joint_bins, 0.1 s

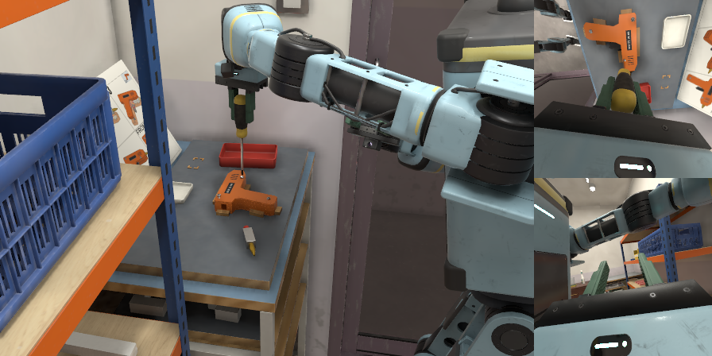R joints 6 19 -30 130 -58 42 -86, 259 10 1135, 6 87 48, 100 -9 3, 52. L joints 107 -9 -98 41 -79 90 134, 558 -40 1079, 0 2 -100, 100 -9 -1, 29. Torso joints 508. Base. Camera 16 989 1571, 37 -79 -49, -91 -42 0

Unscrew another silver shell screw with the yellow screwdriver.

128 128 128 128 128 128 128 120 127 129 129 130 126 128 85 0 128 128 128 128
